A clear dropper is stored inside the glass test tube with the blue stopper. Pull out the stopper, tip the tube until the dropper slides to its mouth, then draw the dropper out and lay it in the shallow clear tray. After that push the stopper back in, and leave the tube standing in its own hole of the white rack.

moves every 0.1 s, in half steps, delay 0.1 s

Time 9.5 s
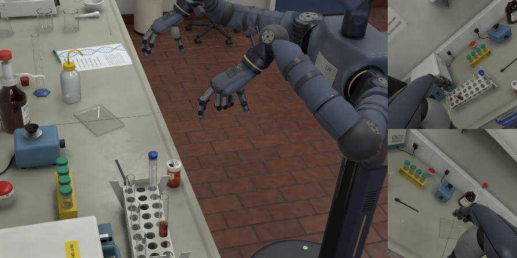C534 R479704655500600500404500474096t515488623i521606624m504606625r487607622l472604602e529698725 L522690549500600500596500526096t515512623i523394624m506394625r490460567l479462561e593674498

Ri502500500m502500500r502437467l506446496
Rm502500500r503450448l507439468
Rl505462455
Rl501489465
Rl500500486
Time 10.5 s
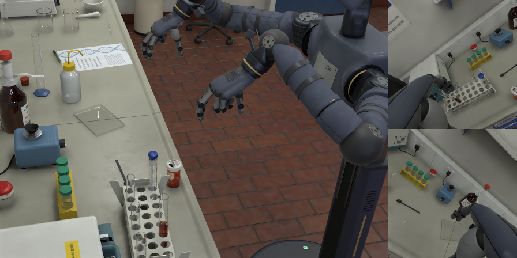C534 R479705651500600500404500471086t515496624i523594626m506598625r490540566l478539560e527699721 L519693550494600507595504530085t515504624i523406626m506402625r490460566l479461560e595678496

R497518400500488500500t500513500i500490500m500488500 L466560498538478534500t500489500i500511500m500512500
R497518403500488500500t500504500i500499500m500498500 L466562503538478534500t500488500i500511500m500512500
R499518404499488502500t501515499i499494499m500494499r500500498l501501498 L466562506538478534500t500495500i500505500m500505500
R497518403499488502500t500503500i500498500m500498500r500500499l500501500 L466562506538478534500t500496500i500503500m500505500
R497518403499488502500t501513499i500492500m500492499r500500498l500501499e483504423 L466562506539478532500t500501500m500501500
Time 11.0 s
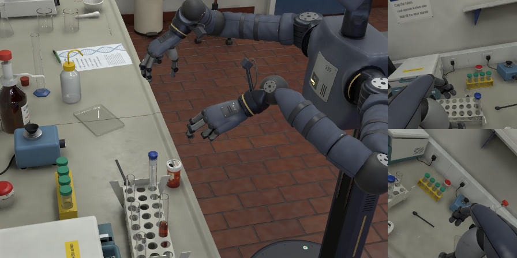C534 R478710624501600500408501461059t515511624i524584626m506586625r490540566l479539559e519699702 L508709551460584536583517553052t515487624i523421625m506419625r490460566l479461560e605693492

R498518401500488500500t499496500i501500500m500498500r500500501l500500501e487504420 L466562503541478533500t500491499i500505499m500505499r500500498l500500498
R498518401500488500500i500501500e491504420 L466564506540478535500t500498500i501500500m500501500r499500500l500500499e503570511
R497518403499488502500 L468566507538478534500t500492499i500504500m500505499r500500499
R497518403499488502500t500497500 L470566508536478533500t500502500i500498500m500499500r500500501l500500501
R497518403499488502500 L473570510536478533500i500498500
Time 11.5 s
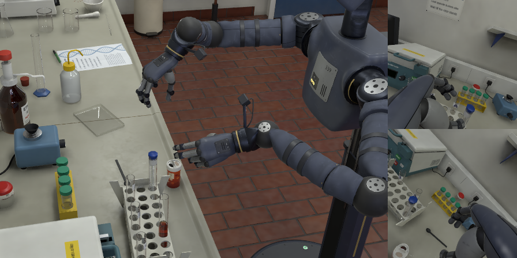C534 R478715596501600501413501450053t515513624i524581625m506581625r490540566l479539560e516700680 L498725553429549550564516575044t515482624i524423625m506423625r490460565l479461559e607712494

R497516403497488501500 L479574511538478534500e507624558
R497516403497488501500 L485576510537480531500e521638578
R498516410499490502500 L490570506532482528500e528628586
R498514425499492502500 L492558505525484524500e532612596
R499508451499494502500 L495536504517488515500e527580579
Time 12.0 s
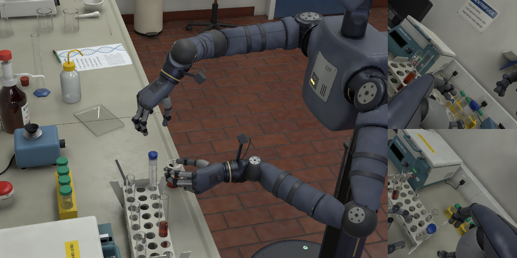C534 R477720569501600501419501441054t515512624i524581626m506581625r490540566l479539560e519697657 L491744556411509545546504589047t515484624i524422625m506422625r490460566l479461560e610745511

R500502481 L501516503e514536539
hold
hold
hold
hold
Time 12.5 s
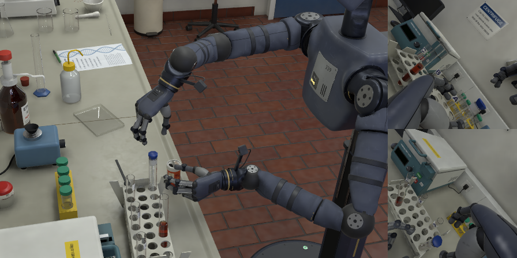C534 R477721563500600500421500439054t515512624i524581626m506581625r490540566l479539560e521696651 L491749556409500541541500591047t515484624i524422625m506422625r490460566l479461560e614755521

R500516500t500506500i500495500m500496500 L485498505t500495500i500505500m500504500e491510518
R500530500 L472498511e483522536
R497538501i500495500m500496500 L465500516i500505500m500504500e477524542
R497542501498498499500t500504500i500495500m500496500 L462500517t500496500i500505500m500504500e474522543
R500540500t500503500i500495500m500496500 L466498515i500504500m500504500e476520544
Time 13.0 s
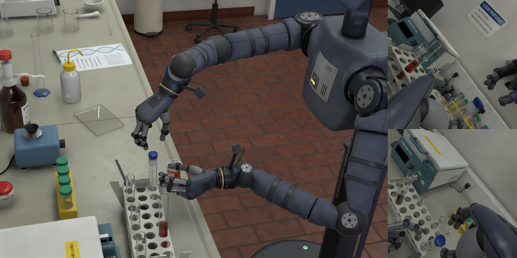C534 R476727562500600500421500439045t515518624i524577626m506577625r490540566l479539560e521699651 L486749558409500541541500591039t515480624i524426625m506426625r490460566l479461560e611759528

R500534500t500503500i500495500m500496500 L471500513t500497500i500505500m501504500e481518544
R500530500t500503500i500495500m500496500 L474500512t500497500i500504500m501504500e482512538
R500524500t500504500i500494500m500496500 L478500510t500497500i500504500m500504500e483508529
R501516503i500494500m500496500 L487498506t500497500i500505500m500504500e489504514
Rt500504500i500494500m500496500 Lt500496500m500504500
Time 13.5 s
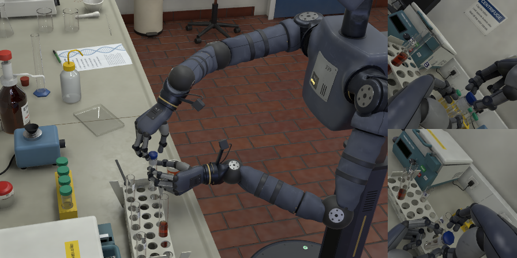C534 R476736562500600500421500438033t515522624i524568626m506571625r490540566l479539560e521704652 L478748561409500541541500591028t515475624i524433625m507432625r490460566l479461560e605763538

R501498498t500504500i500494499m500496500 Li500505500m500504500
Rt500504500i500494499m500496500 L502500501t500496500i500505500m500504500
Rt500499500i500499500m500496500 Lt500501500i499500500m500504500
Rm500496500 Li500499500m500502500
Rm500496501 Lt500493499i499504499r500500499l500500499
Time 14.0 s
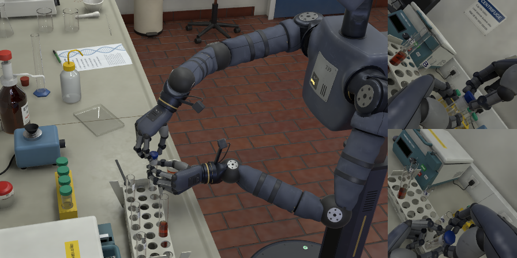C534 R476737562500600500421500438024t515525625i524562625m506565625r490540566l479539560e521705653 L477748562409500541541500591020t515473625i524438626m506437625r490460566l479461560e604763539

Rm500496501 Lt501486497i499508498m500503498r500500497l501500498
Rm500495500 Lt501482495i499509497m499506497l501500497
R500496500500502500500t500505500i500498500m500498499 Lt501484495r500500497
R500492500t501511498i499495499m500497498r500500498l500500498 Li499509497m499507497r500500497l501500497
R499484502t501517496i499492498m500494497r500500497 Lr500500497
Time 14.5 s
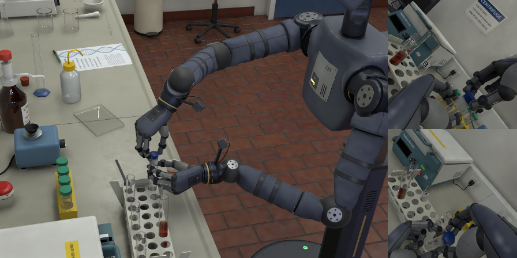C534 R476737562500600500421500439023t515524625i524562626m506560626r490540566l479539560e521705652 L477748562409500541541500591017t515471624i524439625m506438625r490460563l479461557e604763539

R501476503t501517495i499492497m500493496l501500497 Lr500500497l500499498
R502464501t501517496i499490497m500491496r500500497 Lm500507498r500500497l500500498
R500464500t500511497i499493498m500493497r500500497l501501497
R500478500r500500497 Lr500499497l500499498
R500494500t501512497r500500497l500500498
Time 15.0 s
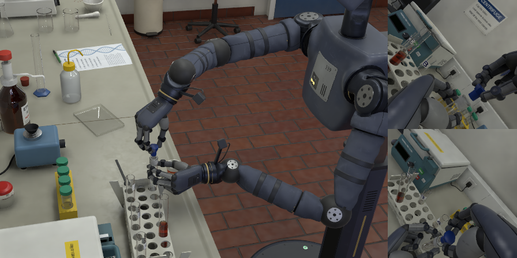C534 R476730562500600499421500439020t515526624i524561625m506561625r490540562l479540556e521701652 L477748562409500541541500591017t515471624i524439625m506438625r490460559l479461553e604763539

Rr500500497l500500498
hold
R501498503r500501498l500501498 Lr499499499l500499499
R498482511
R494468526502502501500
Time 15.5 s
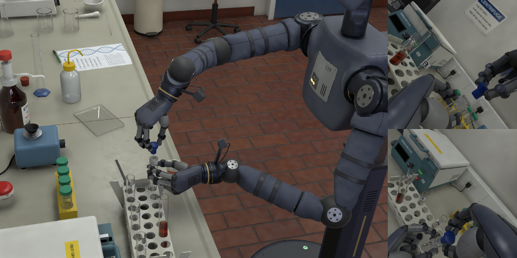C534 R476729563500600500421500439020t515526624i524560625m507560625r491540558l479540553e521700652 L477748562409500541541500591017t515471624i524439625m506438625r490459557l479459552e604763539

R485476556500510500500r499501499l500501499
R478494584500518500500
R471506599500520500500t502514497r499501499
R472510602500522500500r500501499 L499498502
R472512602501522498500t502513497 L500488500
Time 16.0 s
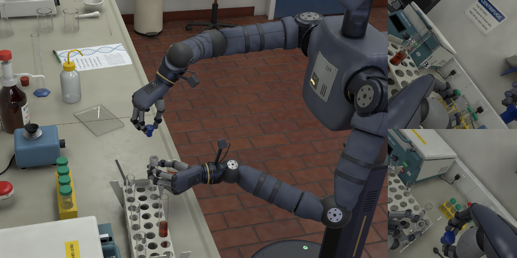C534 R471725580499600500414499448020t515526624i524560625m507560625r490542556l478542551e517700666 L477748562409500541541500591017t515471624i524439625m506438625r490458556l478459551e604763539

R471514599501522498500r500501499e498518573 L501478498e498500503
R472516598500522500500 L501470498e497504512
R473518600502522501500 L502464501e496506514
R474530599503520499500 L502464501e495504513
R475544590501518498500 L500464500
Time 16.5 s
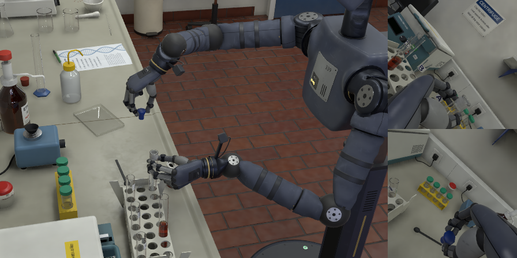C534 R463729608499600500405499468020t516526624i524560626m507560625r490543556l478542551e517704688 L477742562409500541541500591017t515471624i524439625m506438625r490458556l478459551e604764541

R477562577500512500500 L500464500
R481576568500508500500 L500464500
R485586556500506500500 L500464500499500502500
R489592547 L500464500
R490596541 L500464500e485488486
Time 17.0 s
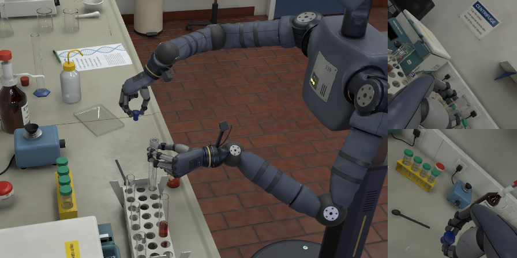C534 R458747629500600500402500479020t516526624i524560626m507560625r490543556l478542551e522713704 L477732562409500541541500591017t515471624i524439625m506438625r490458556l478459551e601762540

R490596536 L500464500e484486484
R493594524 L501466498e486488489
R496588514 L501464498e486488492
R500570504 L500468500e486490492
R502550501t501513497m499494498 L502474501e488492493
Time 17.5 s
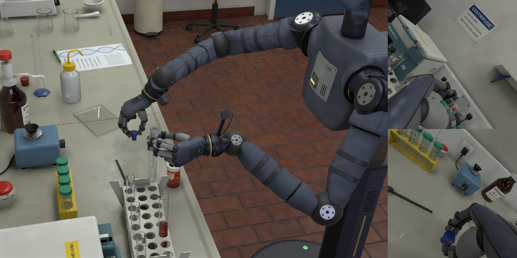C534 R455773637500600500402500479020t516526624i524560626m507560625r490543556l478542551e527722708 L477723562409500541541500591017t515471624i524439625m506438625r490458556l478459551e597759536

R500532500 L502486501e493496496
R500520500 Lt503485496m500507497r500499500
R500510500
hold
Rt501514497i498493498
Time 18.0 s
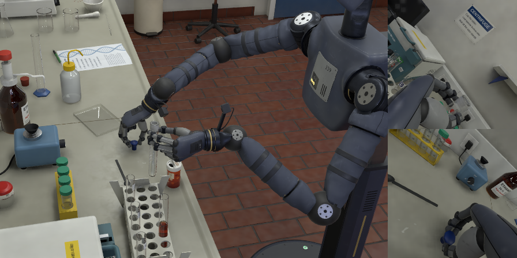C534 R455782637500600500402500479020t515526624i524560626m506560625r490543556l478542551e528726707 L477719562409500541541501591017t516471624i524439625m507439625r490458556l478459551e595758536

Rt501516496i498492497m500493497
Rt501513497i499494498m500494498 L500500500498500499500
Rt501504499i500498499m500498499 L497496510486496501500
Rt500499500i500501500m500501500 L496492519471492501500
Rt500498500i500502500m500502500 L496494526465492500500
Rt500497500i500503500m500503500 L496494526465492500500e484490500
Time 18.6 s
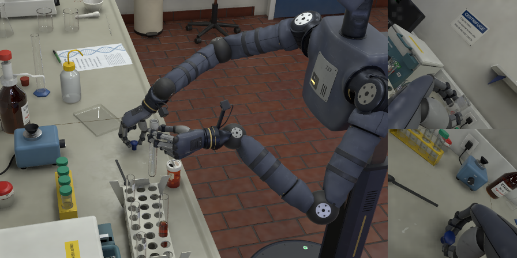C534 R455782637500600500402500479021t515525624i524561625m506561626r490543556l478542551e528726707 L477718564408504538538511592017t516471624i524439625m507439625r490457556l478459551e593758537

Rt500496500i500505500m500504500 L496492526465492500500
Rt500492500i500512500m500512500r500498504l501498502 L497492524464494502500
Rt500496500r500499503l501497503 L497494524464494502500
R500496500t500499500r500498507l500498506 L496494526465492500500
R500480500r500499504 L496494526465492500500
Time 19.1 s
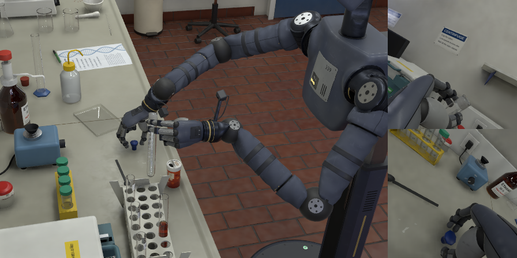C534 R455782637500600500402500479039t515518624i524572625m506572626r490541558l479540553e528726707 L476717570405515528532542585017t516471624i524439625m507439625r490457556l478459551e589756537

R500462500l500500503 L496494526465494500500t500484495e482488499
R500444500r500500502l501500502 L497494524465494500500e480486498
R503430499r500500502 L496494523465492500500e483488501
R503416495497504498500r500500502l500500502 L496494526464492502500e482490503
R506410490491508495500r500500502 L496494526464494502500e483490501
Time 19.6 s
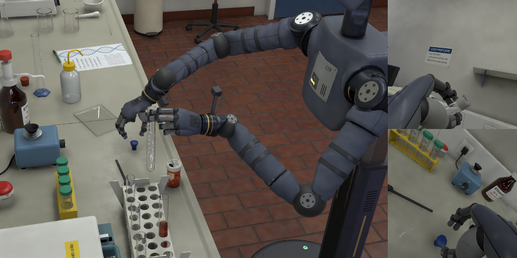C534 R455770637499600500402499479040t515519624i524574625m506574626r490540564l479539558e527721709 L474716577404522514526569568017t516471624i524439625m507439625r490457556l478459551e584753538

R510418480486514492500l500500501 L496494526465494500500e482488503
R515430471480518490500 L496494526465492500500e484488504
R518440466477520488500 L497494524465492500500e484488504
R518444466475522487500 L496496526465494500500e485488502
R518446466475522487500 L496496526465494500500e483488501
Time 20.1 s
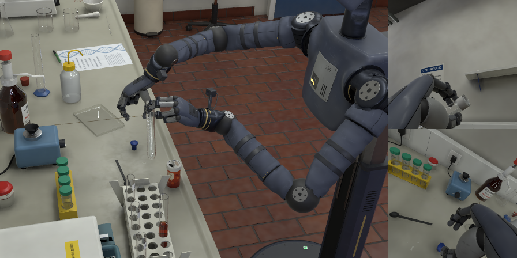C534 R459749631506599484400504493040t515519624i524574625m506574626r490540566l478539560e524715707 L473714583403524499521588542017t516471624i524439625m507439625r490457556l478459551e580750539

R518446466477522488500 L495496525465492500500e482488503
R520444463477522488500 L495496525464492502500e484486504
R520442458477520488500 L496496526465494500500e485486502
R519448453483516490500 L497496524465494500500e485486502
R517454447490510494500 L497494524465494500500e485486502
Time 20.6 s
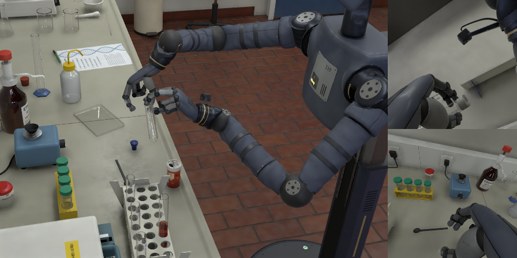C534 R464733619510591460402516511040t515519624i524574625m506574626r490540566l479539560e522713702 L472713590403521484519598511017t516471624i524439625m507439625r490457556l478459551e575746540

R514466453495504497500 L497494521465494500500e486486501
R510478464 L495492520468494499500e485484498
R504490481 L496488519469496498500
R503496495 L497484517470498496500
L499482513473500495500
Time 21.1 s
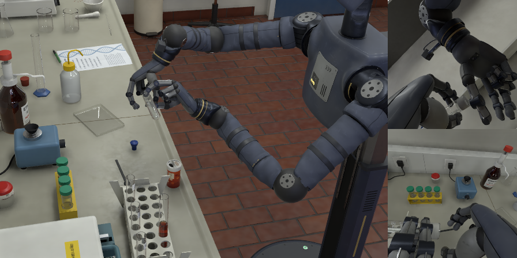C534 R467725608511589455403520515040t515519624i524574625m506574626r490540566l479539560e519710694 L471711595405514474519597484017t516471624i524439625m507439625r490457556l478459551e571742540

L500480512475500495500
R500500500 L499480509475500495500
L499480506478500494500
L500488504488500497500
hold
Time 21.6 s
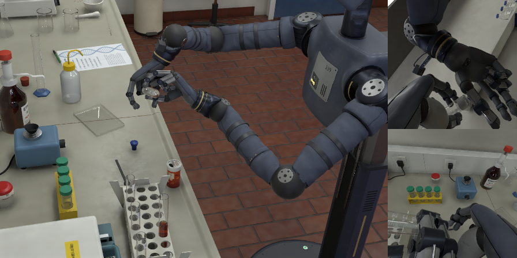C534 R467725608511589455403520515040t515519624i524574625m506574626r490540566l479539560e519710694 L470706598406512469524588458017t516471624i524439625m507439625r490457556l478459551e568736537

L500498500
hold
hold
hold
R499504502512500503500 L501512494512500503500
